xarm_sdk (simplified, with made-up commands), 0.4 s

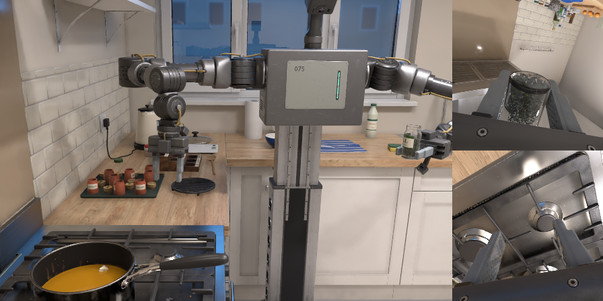R 399 -501 1103, 13 -4 -99, 26 97 0, 60. L 529 155 1210, 60 -80 -4, 80 60 0, 42. Base. Camera 1565 -385 1496, -96 5 -26, 5 100 1
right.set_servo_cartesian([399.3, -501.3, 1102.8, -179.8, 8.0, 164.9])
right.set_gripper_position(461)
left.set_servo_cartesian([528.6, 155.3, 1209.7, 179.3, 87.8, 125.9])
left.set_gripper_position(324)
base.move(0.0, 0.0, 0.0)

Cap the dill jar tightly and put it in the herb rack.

right.set_servo_cartesian([401.6, -501.1, 1102.0, -179.7, 7.9, 164.9])
left.set_servo_cartesian([531.1, 155.5, 1208.6, 182.0, 87.8, 128.7])
left.set_gripper_position(255)
base.move(-75.5, 0.3, -0.5)
